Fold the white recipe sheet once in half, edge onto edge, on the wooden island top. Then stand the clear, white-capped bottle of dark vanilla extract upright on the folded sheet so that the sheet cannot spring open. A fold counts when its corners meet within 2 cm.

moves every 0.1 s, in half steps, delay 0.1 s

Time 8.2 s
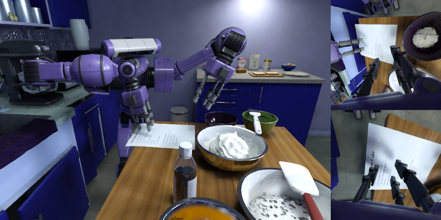C521 R475595441526597495596474486042e379536434 L537567436456589495589545511036e577519522

R428506510497498467500 L470524502498498506478
R431508509497498467500 L468532501500498506500
R435514510495500466500 L465542502500500506494
R444528507495500466500 L461556503
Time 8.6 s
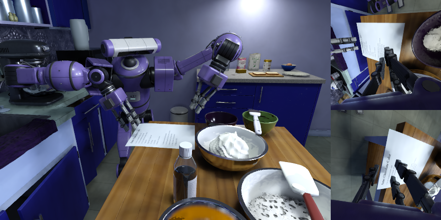C521 R459597443550586492585450488042e347541449 L529574436452587494587549511006e577520522

R456540505497500469500 L460568504
R471546502497500473500e445522567 L468566505
R487548501498500478500e463536542 L475560504
R498552499499500480500e482542521 L480556503
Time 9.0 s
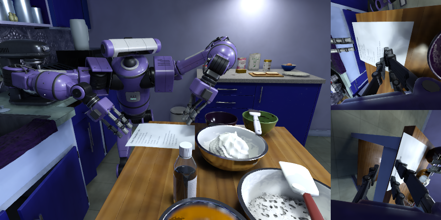C521 R450606444568573490572431490042e328545469 L521588437451587494586550511004e577521520

R517558495498500482500e497548497 L482554504e501510496
R534558495497500484500e511560476 L486550503e496498488
R547544494498500489500 L494536500
R547532494 L496524499
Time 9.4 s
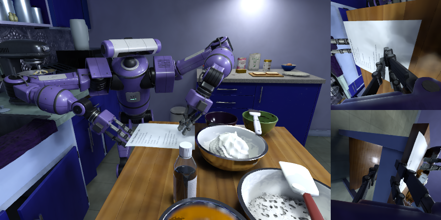C521 R455618443577563489562422491042e327557469 L518599437451587494586550511004e576521517

R541516494 L500514500
R529504496500502500500 L500506500
R516500497
hold
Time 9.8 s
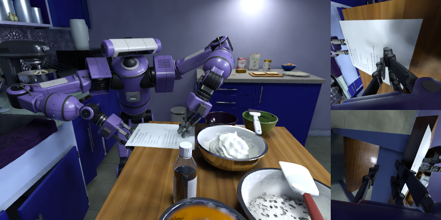C521 R463621442578562488561421491042e333567462 L517601437451587494586550511004e576520516

hold
hold
R500490500
R503480499
R505464498
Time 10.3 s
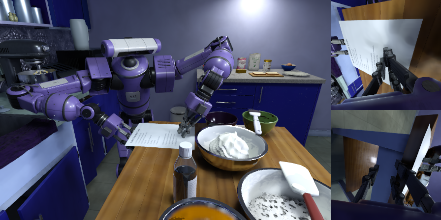C521 R463620442578562488561421491042e333567461 L517601437451587494586550511004e576520516

R510448497500500504500
R516436497501500509500
R524430498502500511500e532462465
R534426495503498516500 L502504501
